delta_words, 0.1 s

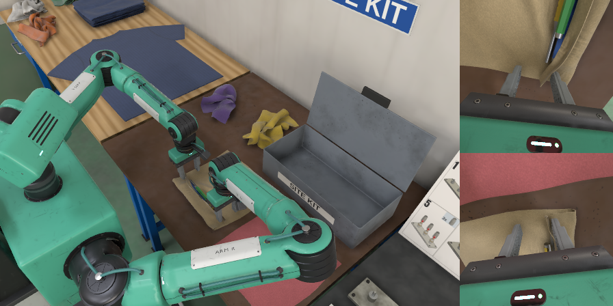R -29 989 707, 0 100 0, -79 0 -61, 50. L -157 987 881, 1 100 1, -79 1 -61, 50. Base. Camera 1012, -1 71 70, 100 2 0

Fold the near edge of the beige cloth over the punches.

R right 4 up 2 away 4 tipaway 0 L right 4 up 2 away 4 B500500500
